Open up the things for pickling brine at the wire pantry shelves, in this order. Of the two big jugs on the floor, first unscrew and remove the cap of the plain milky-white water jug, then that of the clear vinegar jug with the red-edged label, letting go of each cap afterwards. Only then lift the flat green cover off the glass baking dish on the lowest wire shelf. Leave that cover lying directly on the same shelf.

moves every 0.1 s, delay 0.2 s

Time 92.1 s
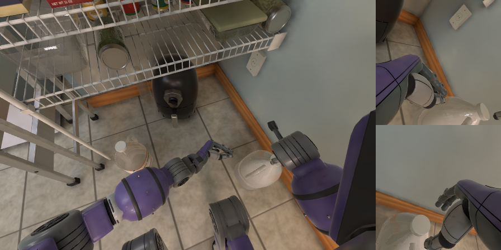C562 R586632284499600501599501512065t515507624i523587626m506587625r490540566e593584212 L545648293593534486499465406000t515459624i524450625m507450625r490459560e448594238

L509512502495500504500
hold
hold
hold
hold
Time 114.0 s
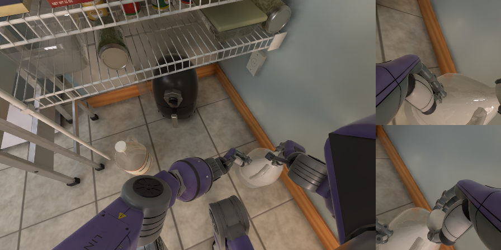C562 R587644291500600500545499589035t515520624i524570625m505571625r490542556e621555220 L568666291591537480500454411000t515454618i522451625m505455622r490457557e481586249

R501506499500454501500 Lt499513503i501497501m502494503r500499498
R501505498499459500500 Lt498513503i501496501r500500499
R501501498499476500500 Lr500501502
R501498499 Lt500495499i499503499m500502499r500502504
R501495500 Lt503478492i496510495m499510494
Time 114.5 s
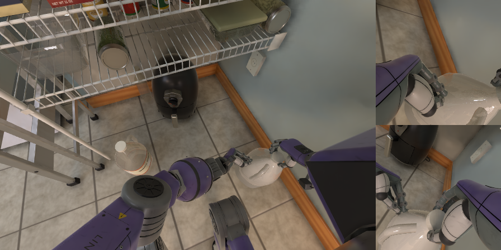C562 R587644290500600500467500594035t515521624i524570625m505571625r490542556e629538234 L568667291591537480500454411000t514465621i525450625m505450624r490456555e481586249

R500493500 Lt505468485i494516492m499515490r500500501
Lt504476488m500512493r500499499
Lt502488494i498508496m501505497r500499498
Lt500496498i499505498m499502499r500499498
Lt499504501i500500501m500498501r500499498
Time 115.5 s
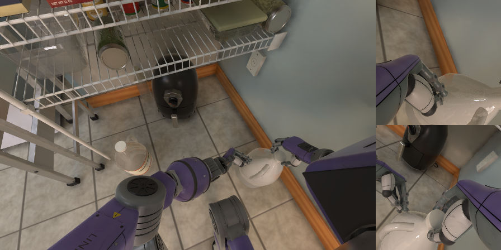C562 R587638290500600500463499593035t515521624i524571625m505572625r490542556e629532232 L564665292590538480500454411000t514463620i526448626m505448624r490457557e472589248

R455475509511485515500 L450482502514500500500t501506501i499492499m501493500r500501505
R454476510511484515500 L450483500515500499500t501501501i499497499
R454477510511484516500 L451483498516500499500r500500501
R453477511511486515500 L451484497516500500500
R453479511510489513500 L452484497516500500500
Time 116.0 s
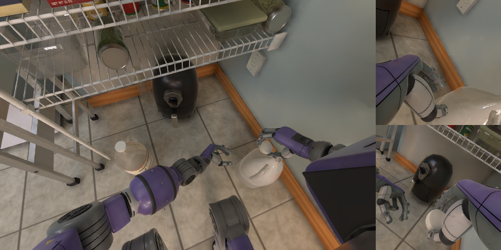C562 R564624295474595514444473579035t515521624i524571625m505572625r490542556e627539226 L538656293590542490501475403032t514478623i525430626m506430626r490460566e443595232

R452482513509493510500 L452485497515501500500t501499501
R448486515507500506500 L451485498516502502500i499501499e462486487
R446490517505507502500 L452485497517504505500e464484488
R447492518504511499500t504534489i498483495m500483493r500501500e485537535 L453485496518507511500
R448494518503513497500e477544536 L455486496519510517500
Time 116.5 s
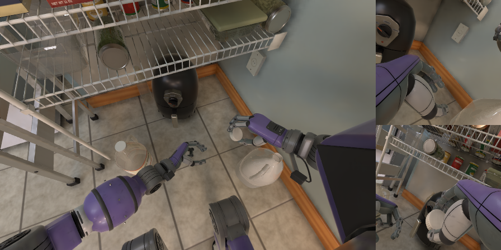C562 R536614303455586526443451566035t515521624i524571625m505572625r490542556e623556234 L511647293588548502499506400031t515476624i524431625m506430626r490460566e422589223

R449494518503514497500e464554527 L457487497519512520500
R447494517503514497500e447562518 L457488496519512522500
R447495517503514496500 L459489495519512523500
R446494517503514496500 L459488496519512523500
R445494517503513497500 L458488496519512523500
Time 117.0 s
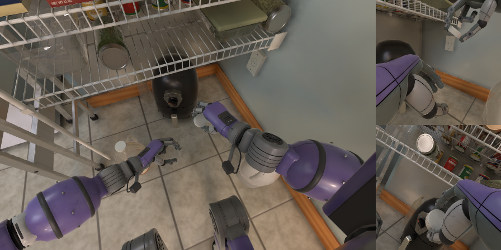C562 R507610313468585541458448575035t516521624i525570625m505571625r490543556e599586247 L486641291566574509472536411031t515476624i523431625m506430626r490460566e403574220

R449494516502512498500e423530507 L459489495519513523500
R459495513502510498500e438517507 L458489495519513523500
R474496509502507498500e460508504 L460490495519512523500
R487498504 L460490495519511523500
L462491496517511521500
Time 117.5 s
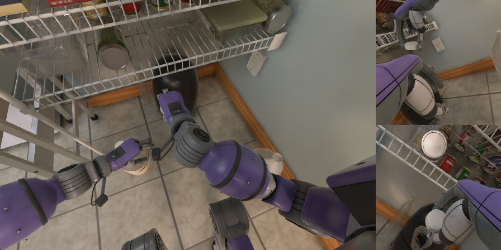C562 R482607322483585550473447580035t516521624i525570625m505571625r490543556e563601250 L461635289533590529435544438031t515476624i523431625m506430626r490460566e392559213

L469493497514509517500
L479496497510506512500
L489498498
R500500500
L500500500500500500500
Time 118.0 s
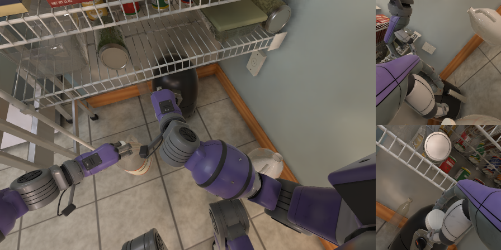C562 R480607323484585551474447580035t516521624i525570625m505571625r490543556e562601250 L444631288510586549414533460031t515476624i523431625m506430626r490460566e389552206

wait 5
R499500500
hold
hold
hold
R500498499e496500492 L500499500
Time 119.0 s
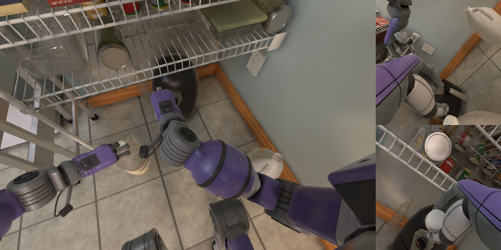C562 R480607323484585551474447580035t516521624i525570625m505571625r490543556e561601250 L444631288510586550414533460031t515476624i523431625m506430626r490460566e389552206

R500493499e490498481 L500494500e500495499
R500486500e486493476 L500486500e500488498
R500480500e484488476 L500479500e500482498
R501474499e483484478 L500474500e499476498
R501472500e484482482 L500473500e499475498
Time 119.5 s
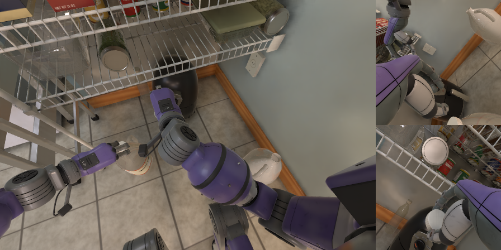C562 R480605323484585551474447580035t516521624i525570625m505571625r490543556e555602242 L444629289510586550414533460031t515476624i523431625m506430626r490460566e388551206

R500476501501500501500e488481487 L500476501e501478498
R499479500e491480488 L500479500e502479499
R500477500e490479489 L500477500e502478499
R500480500t502534489i497483495m500484494e492479490 L500480501e502480498
R500479500e492477490 L500479501501500500500e503479498
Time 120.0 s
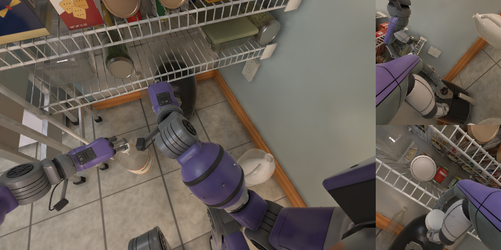C562 R479602326484584551474446580035t516521624i525570625m505571625r490543556e548602237 L443626292510586550414533460031t515476624i523431625m506430626r490460566e388549208

R500479500e491476490 L500479500e503478498
R500480500e491476490 L500480500e503479498
R500481500e491476490 L500481500e504480499
R500482500e490476489 L500481500e504481499
R500485500e490475488 L500485500499500500500e505483498
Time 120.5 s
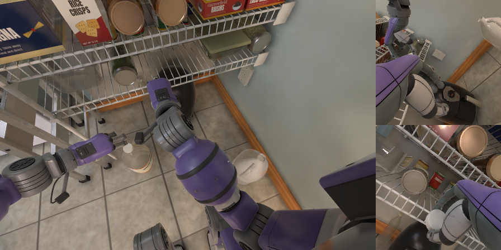C562 R477604330484584551474446580035t516521624i524570625m505571625r490543556e542602236 L441628296510586550414533461031t515476624i523431625m506430626r490460566e388551211

R500491500e490477487 L500491499e506489499
R500498500e491488490 L500498500
Re495497496
L500500500
R500498500500501500500
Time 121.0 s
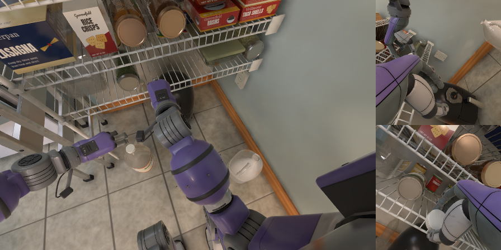C562 R476608333484584551474446580035t516521624i524570625m505571625r490543556e536601232 L440632298510586549414533460031t515476624i523431625m506430626r490460566e389554213

hold
R499500501
R498502507e505502514
R495504515e509504527
R491507524499500500500e508503538
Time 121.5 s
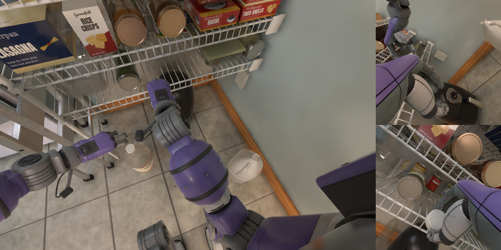C562 R476608334484584551475446581035t516521624i524570625m505571625r490543556e537601235 L440632298510586550414533460031t515476624i523431625m506430626r490460566e389554213

R489508529e506500544
R489508533e506496546
R489507531e505494544
R490504528e502492538
R490502526499500500500e500491534
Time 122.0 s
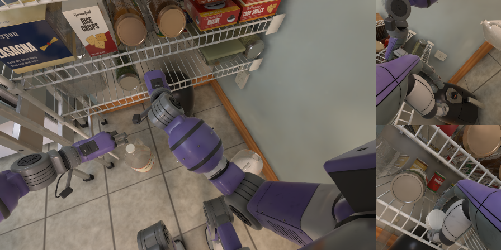C562 R470612350484585551475447581035t516521624i524570625m505571625r490543556e540600257 L440631298510586550414533460031t515476624i523431625m506430626r490460566e389554213

R490501525e499489532
R491501525e498488531
R491501525500499500500e497487529
R491501524e496487526
R493502519e495490518
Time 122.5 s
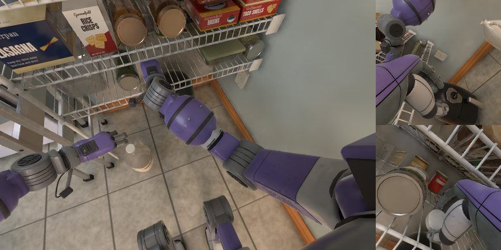C562 R465613364485585550475448581035t516521624i524570625m505571625r490543556e539594275 L440631298510586550414533460031t515476624i523431625m506430626r490460566e389554213

R495504511e495494509
R497504505
R499504503
hold
hold
